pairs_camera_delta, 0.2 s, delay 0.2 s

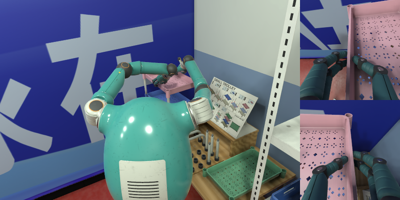R 222 -207 1662, -16 26 95, 90 -36 25, 6, tips 0 -13 142, 12 13 144, -12 7 146. L 54 -115 1521, -34 31 89, 91 -13 39, 7, tips 0 14 143, 12 -14 145, -12 -6 145. Base. Camera 1660, -10 -87 -48

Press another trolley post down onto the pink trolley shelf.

R: position x=-1 y=-5 z=-4 grip=+25 thumb thumb_x=+0 thumb_y=-11 thumb_z=+3 index index_x=+0 index_y=+10 index_z=+1 middle middle_x=+0 middle_y=+17 middle_z=+1 | L: position x=+0 y=-10 z=-8 grip=+24 thumb thumb_x=+0 thumb_y=+10 thumb_z=+2 index index_x=+0 index_y=-10 index_z=+1 middle middle_x=+0 middle_y=-17 middle_z=+1 | base forward=+0 left=+0 turn_left=+0.0
